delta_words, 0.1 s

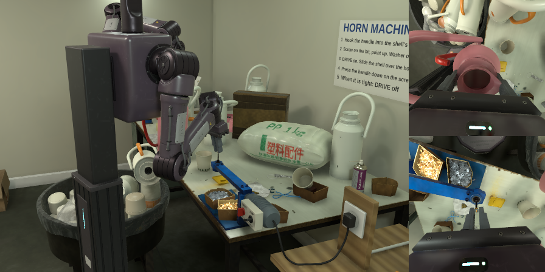R 57 503 1441, 18 97 16, -66 0 75, 9. L -132 332 1624, -5 100 -2, 93 5 37, 83. Base. Camera 712, 0 30 95, 100 0 0

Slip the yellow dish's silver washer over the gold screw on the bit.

R down 2 near 1 close 3 L up 1 tipaway 0 close 10 B500500500
